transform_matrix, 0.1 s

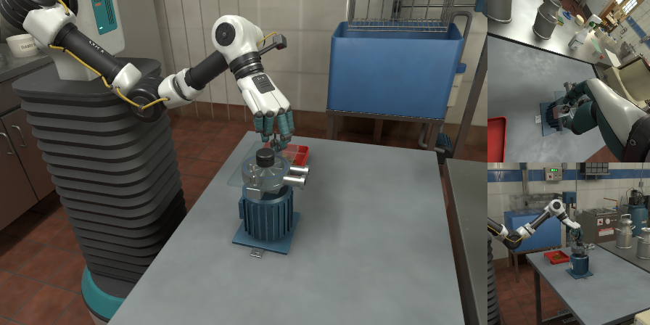R 602 -243 189, 0 0 -100, 77 -63 0, 26, tips 9 26 123, 24 64 124, 6 71 126, -10 43 56, -22 42 51. Base. Camera 755 -886 552, -28 80 -53, 95 29 -6
matrix: 0.635 0.773 0.001 0.602 0.773 -0.635 -0.002 -0.243 -0.001 0.002 -1.000 0.189; gripper: 0.026; thumb: 0.009 0.026 0.123; index: 0.024 0.064 0.124; middle: 0.006 0.071 0.126; ring: -0.010 0.043 0.056; little: -0.022 0.042 0.051
base: 0.000 0.000 0.000

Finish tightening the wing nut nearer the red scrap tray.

matrix: 0.637 0.771 0.000 0.601 0.771 -0.637 -0.003 -0.244 -0.002 0.002 -1.000 0.190; gripper: 0.041; thumb: 0.014 0.021 0.124; index: 0.024 0.075 0.125; middle: 0.006 0.076 0.125; ring: -0.010 0.041 0.062; little: -0.021 0.040 0.057
